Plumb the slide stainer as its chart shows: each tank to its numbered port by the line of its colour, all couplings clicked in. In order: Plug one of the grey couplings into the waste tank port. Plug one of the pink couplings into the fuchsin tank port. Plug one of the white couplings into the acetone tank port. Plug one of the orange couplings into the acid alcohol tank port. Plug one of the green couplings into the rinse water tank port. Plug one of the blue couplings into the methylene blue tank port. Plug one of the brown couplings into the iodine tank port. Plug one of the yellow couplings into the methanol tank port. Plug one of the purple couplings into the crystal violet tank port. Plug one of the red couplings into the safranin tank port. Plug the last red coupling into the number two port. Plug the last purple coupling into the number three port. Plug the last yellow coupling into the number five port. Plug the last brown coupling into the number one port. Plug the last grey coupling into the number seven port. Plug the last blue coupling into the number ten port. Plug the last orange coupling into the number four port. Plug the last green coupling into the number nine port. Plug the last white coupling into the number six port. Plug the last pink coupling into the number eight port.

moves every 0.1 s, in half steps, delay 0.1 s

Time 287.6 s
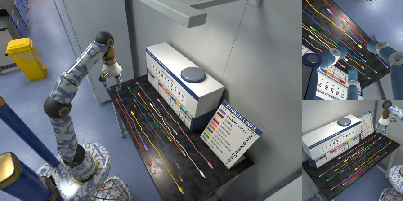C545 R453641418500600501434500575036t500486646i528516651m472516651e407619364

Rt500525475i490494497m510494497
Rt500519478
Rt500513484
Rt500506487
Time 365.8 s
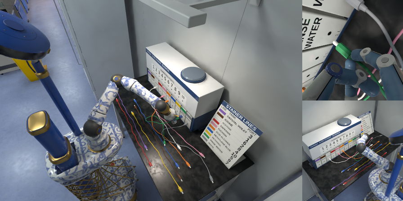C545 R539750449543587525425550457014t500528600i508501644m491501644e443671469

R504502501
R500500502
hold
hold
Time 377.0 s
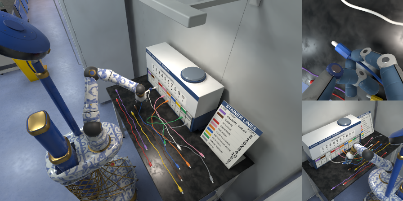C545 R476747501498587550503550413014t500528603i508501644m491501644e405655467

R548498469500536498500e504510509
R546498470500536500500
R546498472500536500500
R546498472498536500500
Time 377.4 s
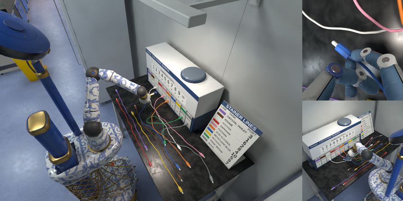C545 R487747494511587548480550416014t500529602i508501644m491501644e406656469

R548498469498536499500
R548498469500534498500
R546498472500534500500e510518514
R546498472500536500500
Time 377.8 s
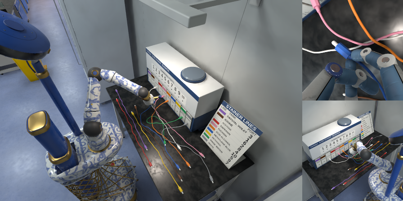C545 R498746488524587543458549424014t500529603i508501644m491501644e409658470

R547498474500536498500
R549498473500536498500
R549500473500534500500
R546504480500532500500
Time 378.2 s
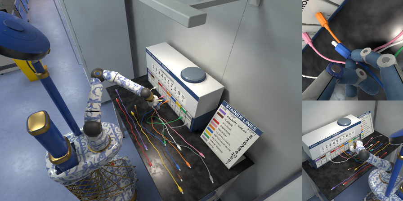C545 R509746481534587535439549438014t500529603i508501644m491501644e412662473

R546508484500530498500
R544512495500524498500e522534521
R541516500500520500500
R534518504500514500500
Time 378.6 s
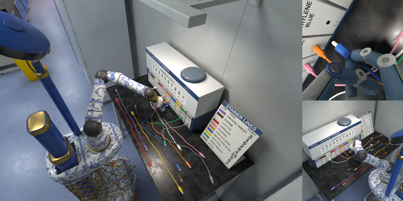C545 R519748478541587527427549453014t500529602i508501644m491502644e417668477

R524516506500508498500
R512508505500504498500
hold
hold
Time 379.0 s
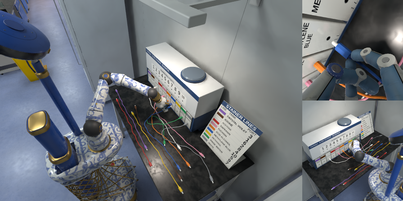C545 R525751479543587523423549458014t500528603i508501644m491502644e421672479

hold
hold
hold
hold
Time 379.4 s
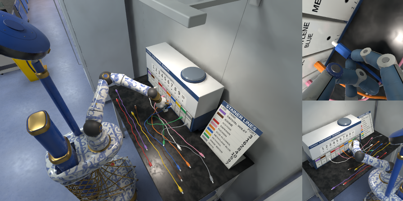C545 R525751479543587523423549458014t500529602i508501644m491502644e421672479

R502500501499500502500
R504498501
R505498503499500504500
R507498504497500505500
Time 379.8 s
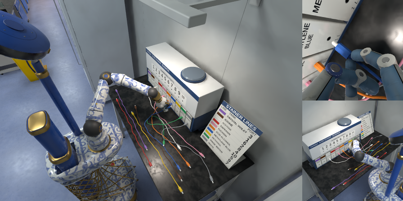C545 R525751479542588522423548458014t500529603i508501644m491502644e421673479

R509500504
R510498506
R507498504
R507500504500498502500
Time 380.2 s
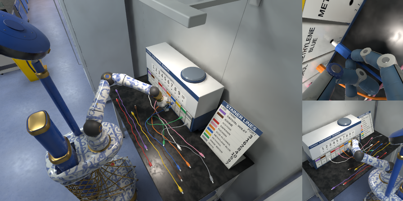C545 R527751480540589521422545458014t500529603i508501644m491502644e424674479

R509500504
R509498504500500500500
R512496505
R514496507
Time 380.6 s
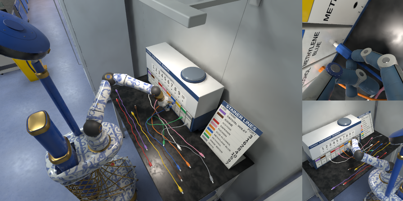C545 R529751481539590521421545457015t500529602i508503644m491503644e426675479

hold
hold
hold
R510498506
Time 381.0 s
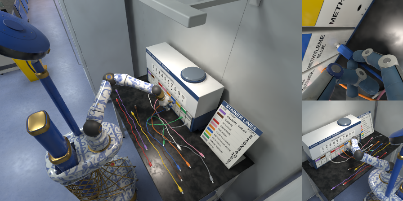C545 R530750482539590521421544457016t500528603i508505644m491505644e426675479

R513498509
R517498510
R519498510
R521494511
